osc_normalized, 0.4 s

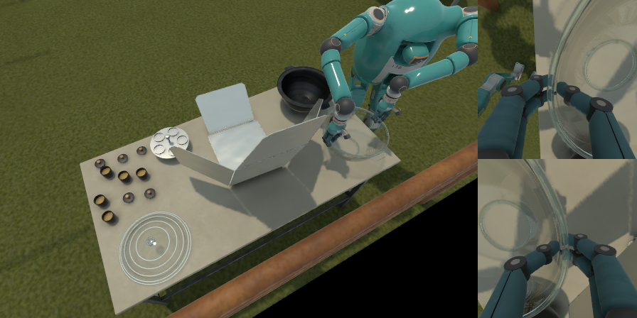R 569 -435 144, 6 3 -100, 46 -89 0, 0, tips 0 -4 144, 12 12 146, -12 10 146. L 432 -175 143, 5 3 -100, 47 -88 0, 0, tips 0 6 144, 12 -9 146, -12 -8 146. Base. Camera 1309 -870 1185, -52 -1 -85, -2 100 0

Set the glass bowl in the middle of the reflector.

[-0.112, 0.051, 0.252, 0.002, -0.003, -0.135, 1.00, 0.000, 0.000, 0.000, 0.000, 0.000, 0.000, 0.000, 0.000, 0.000, 0.045, 0.124, 0.252, 0.005, 0.004, -0.147, 1.00, 0.000, 0.000, 0.000, 0.000, 0.000, 0.000, 0.000, 0.000, 0.000, 0.000, 0.000, 0.000]
